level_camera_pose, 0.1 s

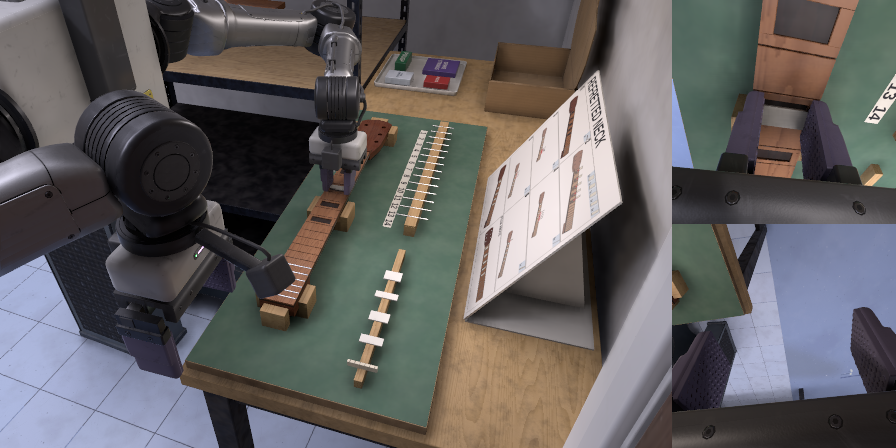R -139 364 325, 0 100 0, -29 0 -96, 94. L -2 559 833, 0 100 0, 95 0 -30, 31. Base. Camera 638, -1 62 78, 100 1 0
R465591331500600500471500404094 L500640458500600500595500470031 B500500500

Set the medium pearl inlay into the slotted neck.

L500640458500600500595500470025
